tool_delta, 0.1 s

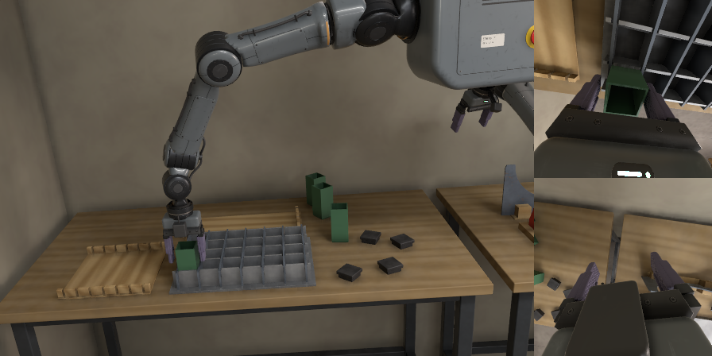R 607 452 1600, -11 90 42, 95 -2 30, 94. L -265 658 1237, 0 100 0, 100 0 -2, 74. Base. Camera 742, -3 34 94, 100 8 0

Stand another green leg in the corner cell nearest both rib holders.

R500500500 L500500495
